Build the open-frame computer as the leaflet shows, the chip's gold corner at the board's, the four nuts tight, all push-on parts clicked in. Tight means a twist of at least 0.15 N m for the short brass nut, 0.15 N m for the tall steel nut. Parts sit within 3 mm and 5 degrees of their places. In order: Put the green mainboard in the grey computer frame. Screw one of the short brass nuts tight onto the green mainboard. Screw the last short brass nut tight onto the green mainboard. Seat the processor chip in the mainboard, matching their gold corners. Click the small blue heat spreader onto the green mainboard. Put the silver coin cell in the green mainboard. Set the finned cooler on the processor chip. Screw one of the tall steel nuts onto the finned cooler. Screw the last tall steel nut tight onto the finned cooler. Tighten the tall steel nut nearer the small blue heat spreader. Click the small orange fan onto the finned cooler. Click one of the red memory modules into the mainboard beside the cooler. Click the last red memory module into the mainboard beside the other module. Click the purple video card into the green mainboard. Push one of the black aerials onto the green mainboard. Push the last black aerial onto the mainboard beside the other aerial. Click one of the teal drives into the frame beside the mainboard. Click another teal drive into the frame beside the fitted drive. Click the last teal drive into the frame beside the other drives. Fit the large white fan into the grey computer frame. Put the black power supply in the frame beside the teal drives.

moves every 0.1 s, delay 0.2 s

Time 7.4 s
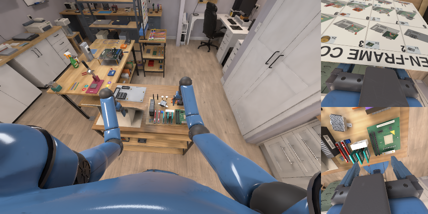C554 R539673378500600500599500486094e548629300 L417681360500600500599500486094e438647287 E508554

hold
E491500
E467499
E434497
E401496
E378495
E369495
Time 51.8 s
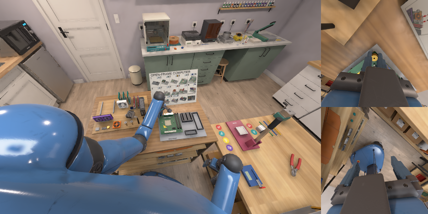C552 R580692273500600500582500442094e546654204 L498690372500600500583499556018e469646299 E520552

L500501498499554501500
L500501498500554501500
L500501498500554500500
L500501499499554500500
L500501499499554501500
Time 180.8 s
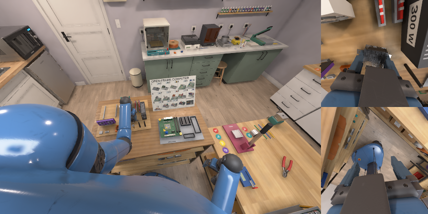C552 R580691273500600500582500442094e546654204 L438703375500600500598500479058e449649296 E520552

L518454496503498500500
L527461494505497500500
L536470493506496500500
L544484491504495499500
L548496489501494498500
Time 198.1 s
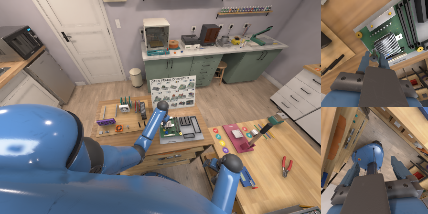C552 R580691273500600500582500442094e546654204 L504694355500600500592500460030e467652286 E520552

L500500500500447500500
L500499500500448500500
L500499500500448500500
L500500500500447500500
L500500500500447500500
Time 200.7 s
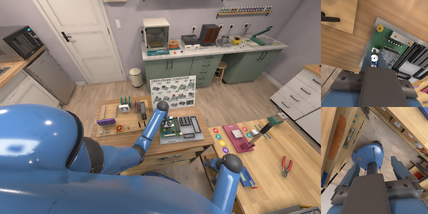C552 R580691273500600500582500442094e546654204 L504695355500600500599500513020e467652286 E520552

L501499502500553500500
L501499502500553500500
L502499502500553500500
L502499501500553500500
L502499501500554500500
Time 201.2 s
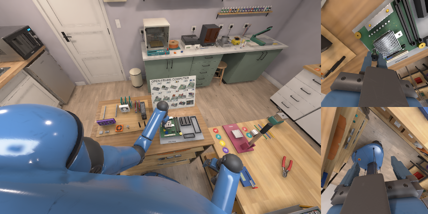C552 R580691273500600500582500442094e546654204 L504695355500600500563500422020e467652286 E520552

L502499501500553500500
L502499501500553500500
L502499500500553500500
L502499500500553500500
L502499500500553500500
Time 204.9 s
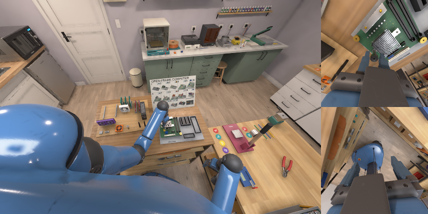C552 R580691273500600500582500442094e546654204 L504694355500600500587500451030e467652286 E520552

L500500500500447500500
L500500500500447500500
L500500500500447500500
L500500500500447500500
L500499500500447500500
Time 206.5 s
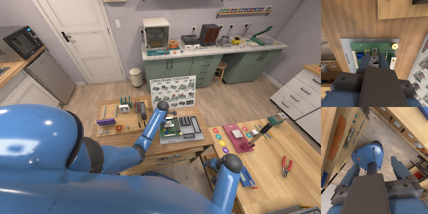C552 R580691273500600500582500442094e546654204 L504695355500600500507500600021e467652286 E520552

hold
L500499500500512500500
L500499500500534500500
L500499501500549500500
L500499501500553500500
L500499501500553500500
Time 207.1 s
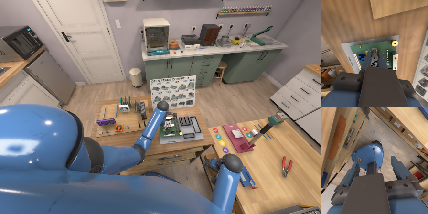C552 R580691273500600500582500442094e546654204 L504695355500600500540500591021e467652286 E520552

L500499501500552500500
L500499501500553500500
L500499502500553500500
L501499502500553500500
L501499502500553500500
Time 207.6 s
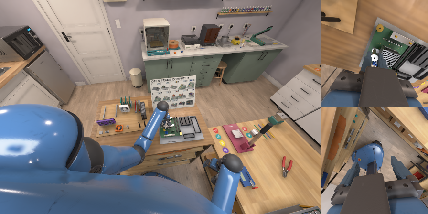C552 R580691273500600500582500442094e546654204 L504695355500600500599500513021e467652286 E520552

L501499502500553500500
L501499501500553500500
L501499500500553500500
L501499500500553500500
L501499500500553500500
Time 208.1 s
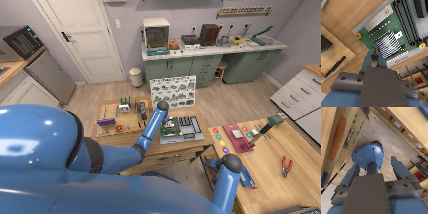C552 R580691273500600500582500442094e546654204 L504695355500600500554500416020e467652286 E520552

L501499500500553500500
L501499500500553500500
L501499500500553500500
L501499500500553500500
L501499500499553500500
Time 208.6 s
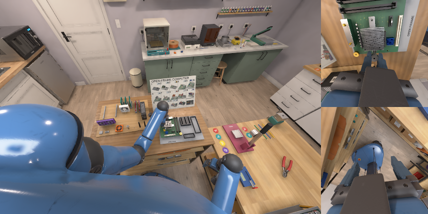C552 R580691273500600500582500442094e546654204 L504695355500600500466500406020e467652286 E520552

L501499500499553500500
L501499500500553500500
L501499500500553500500
L501499500500553500500
L501499500500541500500
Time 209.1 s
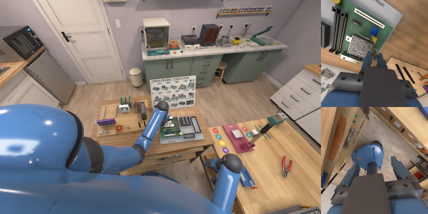C552 R580691273500600500582500442094e546654204 L504695355500600500400500491020e467652286 E520552

L501499500500519500500
hold
hold
L501499500500500500510
hold
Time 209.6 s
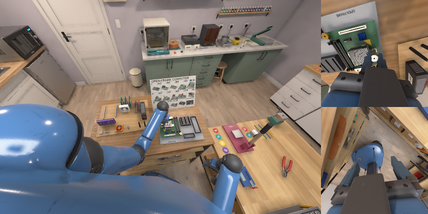C552 R580691273500600500582500442094e546654204 L504695355500600500404500528020e467652286 E520552

hold
hold
hold
hold
L500500500500496500500
L500500500500477500500
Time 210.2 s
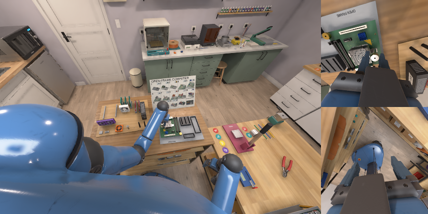C552 R579691273500600500582500442094e545654204 L504694355500600500404500528030e467652286 E520552

L500499500500457500500
L500499500500449500500
L500500500500447500500
L500500500500447500500
L499500500500447500500
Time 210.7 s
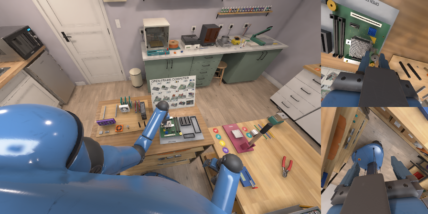C552 R580691273500600500582500442094e545654204 L504694355500600500416500446030e467652286 E520552

L499500500500447500500
L500500499500447500500
L500500500500447500500
L500500500500447500500
L500499500500447500500
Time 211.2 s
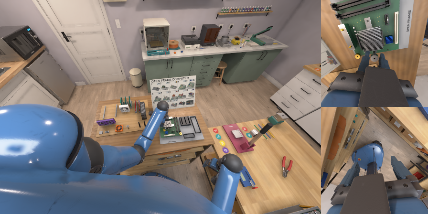C552 R580691273500600500582500442094e546654204 L504695355500600500493500400030e467652286 E520552

L500499500500448500500
L500500500500448500500
L500500500500447500500
L500500500500447500500
L500500500500447500500
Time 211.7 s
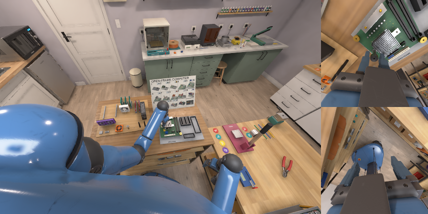C552 R580691273500600500582500442094e546654204 L504694355500600500587500451030e467652286 E520552

L500500499500447500500
L500499499500447500500
L500499500500447500500
L500500500500447500500
L500500500500447500500
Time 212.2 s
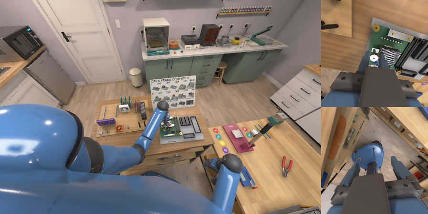C552 R580691273500600500582500442094e546654204 L504694355500600500587500549030e467651286 E520552

L500500500500447500500
L500500500501447500500
L500500500501451500500
L500499500500470500500
L500499500
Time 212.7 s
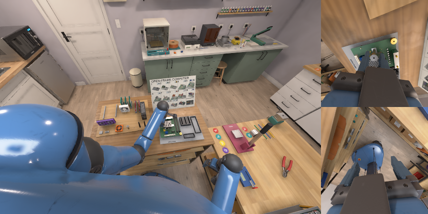C552 R580691273500600500582500442094e545654204 L504695355500600500516500599030e467652286 E520552

L500500500500499500500
L500500500500500500470
hold
hold
hold
hold
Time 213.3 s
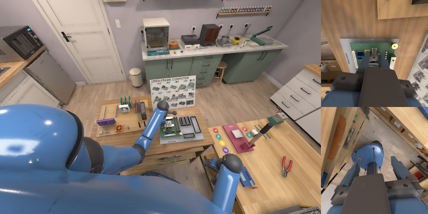C552 R580691273500600500582500442094e546654204 L504694355500600500507500600021e467652286 E520552

hold
L500500500500504500500
L500500500500523500500
L500500500500543500500
L500500501500551500500
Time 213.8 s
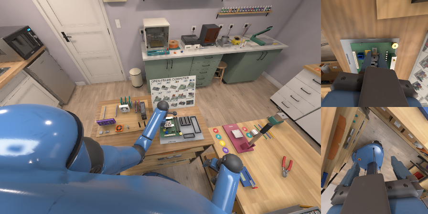C552 R580691273500600500582500442094e545654204 L504694355500600500522500597021e467652286 E520552

L500500501500552500500
L500500501500553500500
L500500501500553500500
L500500501500553500500
L501500502500553500500
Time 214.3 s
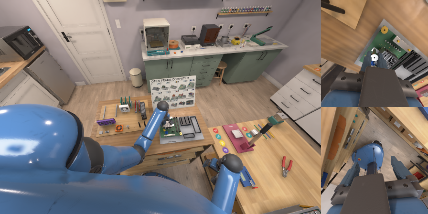C552 R580691273500600500582500442094e546654204 L504694355500600500597500523021e467652286 E520552

L501500502500553500500
L501500502500553500500
L501500502500553500500
L502500502500553500500
L502500501500553500500
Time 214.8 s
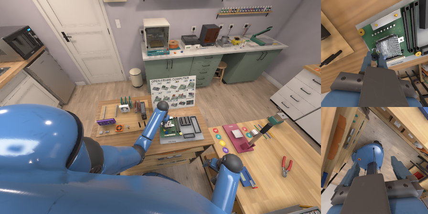C552 R580691273500600500582500442094e546654204 L504694355500600500577500436021e467652286 E520552

L502500501500553499500
L502500501500553499500
L502499501500553500500
L501499500500553500500
L501499500500553499500
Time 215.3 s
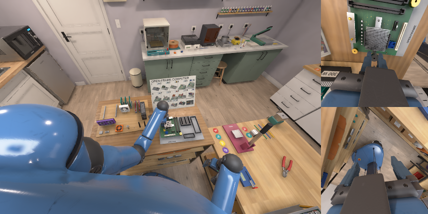C552 R580691273500600500582500442094e546654204 L504695355500600500486499401020e467652286 E520552

L501499501500553499500
L501499501500553500500
L501499501500553500500
L501499501500553500500
L501499501500553500500
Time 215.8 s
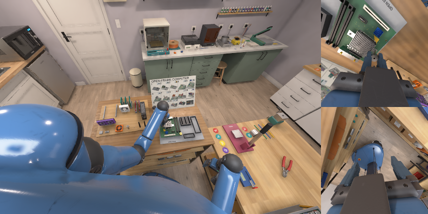C552 R580691273500600500582500442094e546654204 L504695355500600500404500471020e467652286 E520552

L501499501500549500500
L501499501500530500500
L501499501500510500500
L501499501500502500500
hold
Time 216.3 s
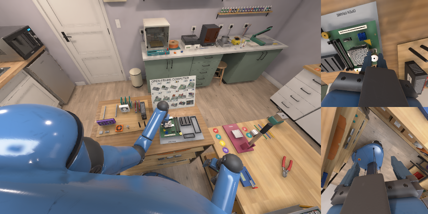C552 R580691273500600500582500442094e546654204 L504695355500600500404500528020e467652286 E520552

hold
L501499501500499500510
hold
hold
hold
L500500500500496500500
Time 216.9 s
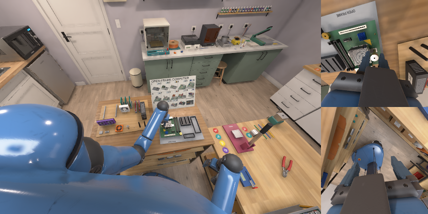C552 R580691273500600500582500442094e545654204 L504694355500600500404500528030e467652286 E520552

L500500499500477500500
L500500499500457500500
L500500500500449500500
L500500500500447500500
L500500500500447500500
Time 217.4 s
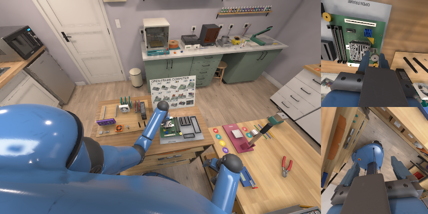C552 R580691273500600500582500442094e546654204 L504694355500600500407500464030e467652286 E520552

L500500500500448500500
L499499500500447500500
L499499500500447500500
L500500499500447500500
L500500499500447500500
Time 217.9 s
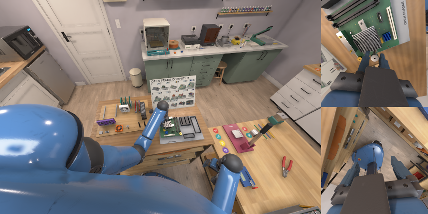C552 R580691273500600500582500442094e546654204 L504694355500600500473500404030e467652286 E520552

L500500500500447500500
L500500500500447500500
L500500500500447500500
L500499500500447500500
L500499500500447500500
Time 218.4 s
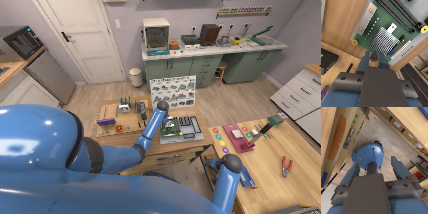C552 R580691273500600500582500442094e545654204 L504695355500600500575500434030e467652286 E520552

L500500500500447500500
L500500500500447500500
L500500500500447500500
L500500500500447500500
L500500500500447500500
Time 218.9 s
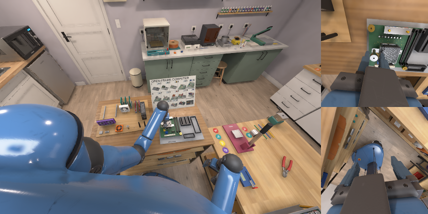C552 R580691273500600500582500442094e545654204 L504695355500600500595500531030e467652286 E520552

L500499500500447500500
L500499500500447500500
L500500500500447500500
L500500500500451500500
L500500500500470500500
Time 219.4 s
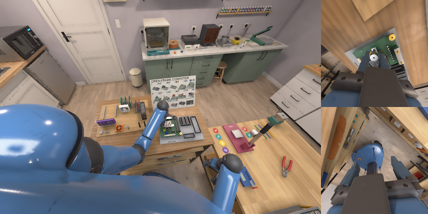C552 R580691273500600500582500442094e546654204 L504694355500600500524500597030e467651286 E520552

hold
hold
L500500499500500500470
hold
L500499500
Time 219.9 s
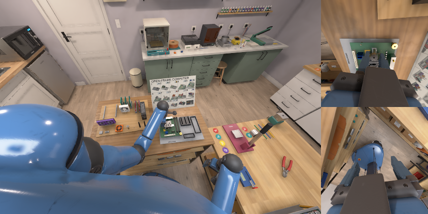C552 R580691273500600500582500442094e546654204 L504695355500600500507500600030e467651286 E520552

hold
L500499500501504500500
L500499500501523500500
L500499500500543500500
L500499501500551500500
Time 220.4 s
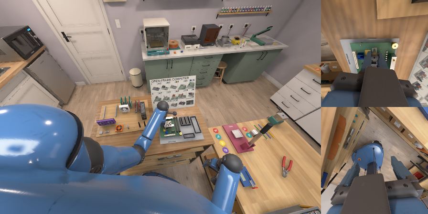C552 R580691273500600500582500442094e545654204 L504695355500600500531500595021e467652286 E520552

L500499501500552500500
L500499501500553500500
L500499501500553500500
L500499501500553500500
L501499501500553500500
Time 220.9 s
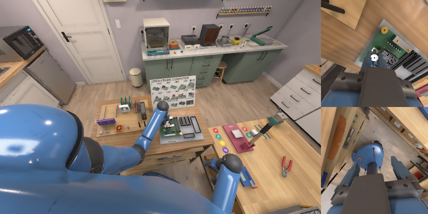C552 R580691273500600500582500442094e546654204 L504695355500600500597500523021e467652286 E520552

L501499502500552500500
L501499502500553500500
L501499502500553500500
L501499501500553500500
L502499501501553499500
